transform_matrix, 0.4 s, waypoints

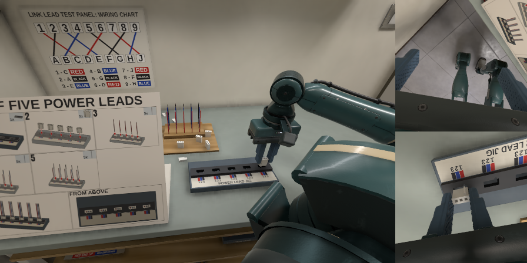R 223 -438 66, 1 0 -100, 60 80 0, 23. L 460 233 269, 0 0 -100, 0 -100 0, 110. Base. Head -43 35. Camera 94 -60 406, 60 -55 -58, -68 -73 0
right matrix: -0.800 0.600 0.007 0.223 0.600 0.800 -0.001 -0.438 -0.006 0.004 -1.000 0.066; gripper: 0.023
left matrix: 1.000 0.001 -0.001 0.460 0.001 -1.000 -0.001 0.233 -0.001 0.001 -1.000 0.269; gripper: 0.110
base: 0.000 0.000 0.000
head: -0.746 0.613

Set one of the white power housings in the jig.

right matrix: -0.800 0.600 0.000 0.223 0.600 0.800 0.005 -0.439 0.003 0.004 -1.000 0.058; gripper: 0.000
